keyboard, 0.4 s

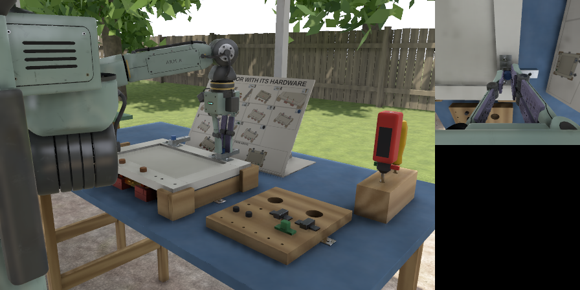R 12 260 972, 0 100 0, 70 0 71, 13. Base. Camera 360, 0 26 97, 100 0 0

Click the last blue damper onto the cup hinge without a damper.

> z12
